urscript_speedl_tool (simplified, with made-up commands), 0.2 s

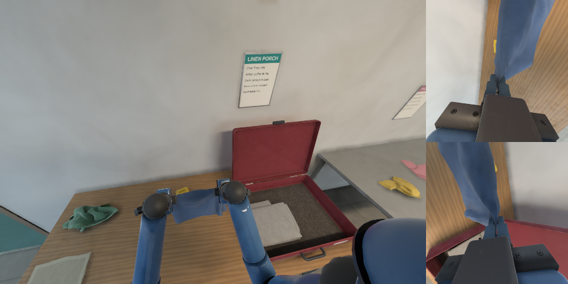R 28 611 401, -20 81 56, -12 -58 80, 8. L -202 611 356, -11 81 57, 15 58 -80, 8. Base. Head -12 38. Camera 985, 0 62 79, 100 0 0

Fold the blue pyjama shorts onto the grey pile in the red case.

right: speedl(in_tool([0.000, 0.000, 0.000, 0.00, 0.00, 0.00]), a=5)
right: rq_move(233)
left: speedl(in_tool([0.000, 0.000, 0.000, 0.00, 0.00, 0.00]), a=5)
left: rq_move(235)
set_base([0.000, 0.000, 0.00])
set_head([0.00, 0.00])
